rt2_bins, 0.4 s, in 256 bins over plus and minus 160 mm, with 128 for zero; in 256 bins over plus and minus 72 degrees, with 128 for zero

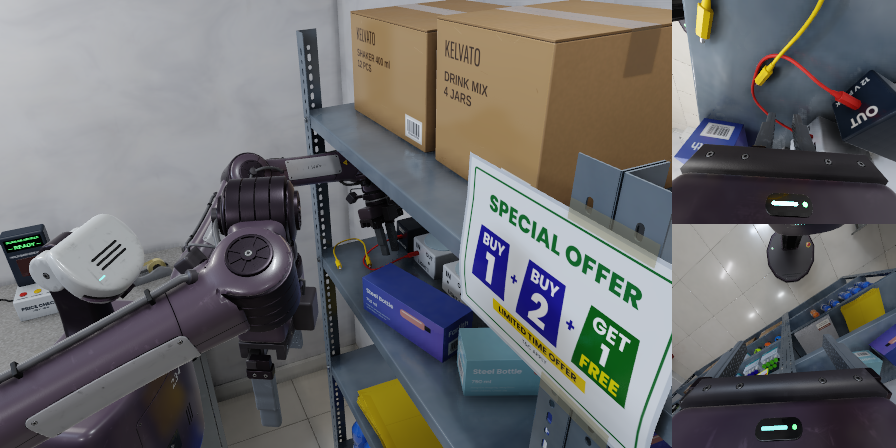R 360 -100 1575, 0 0 -100, 0 100 0, 110. L 449 627 1301, 24 -29 -93, 65 76 -7, 23. Base. Camera 505 -536 2012, -14 87 -48, 99 13 -6

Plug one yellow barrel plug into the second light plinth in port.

0 129 128 128 128 128 128 0 98 130 124 133 126 79 201 128 128 128
